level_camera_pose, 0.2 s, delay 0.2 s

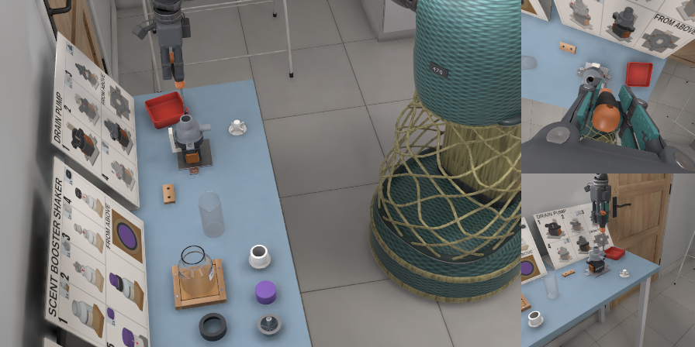R -286 1170 1471, -7 100 0, -15 -1 99, 31. Camera 1433, -4 73 68, 100 6 0
R428793618493600500485499599031

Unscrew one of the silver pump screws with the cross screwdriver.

R429793620496600506566498576000
